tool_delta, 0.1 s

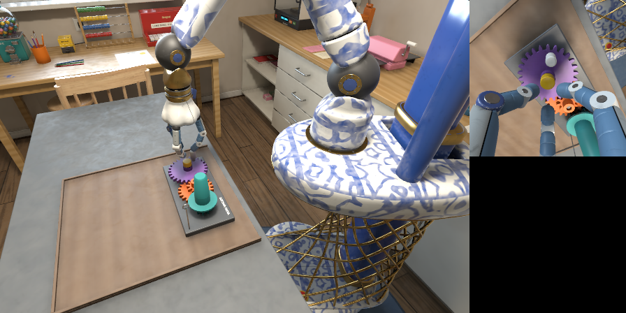R -130 449 592, -1 100 0, 75 1 -66, 25, tips 0 -20 147, 18 10 147, -18 10 147. Base. Camera 570, 0 63 78, 100 0 0

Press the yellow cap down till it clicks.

R506506459500500500519t500488499i510506499m490506499 B500500500
